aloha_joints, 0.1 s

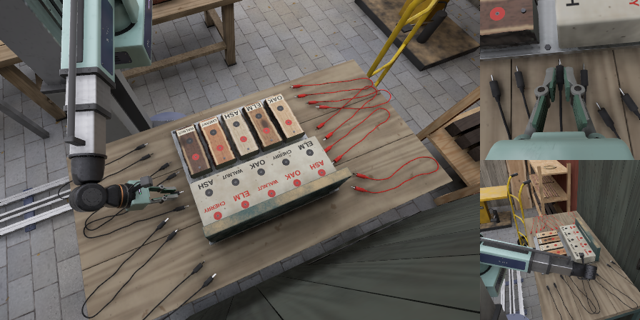R joints 93 75 71 91 45 -90 69, 182 -565 867, 71 15 -68, 21 -98 0, 12. Torso joints 696. Base. Camera 373 -808 1606, 5 41 -91, 99 -13 -1
[1.621, 1.305, 0.071, 0.091, 0.782, -1.571, 1.202, 0.12, 0.696, 0.000, 0.000, 0.000]

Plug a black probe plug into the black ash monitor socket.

[1.549, 1.414, 0.064, 0.083, 0.594, -1.542, 1.336, 0.00, 0.696, 0.000, 0.000, 0.000]
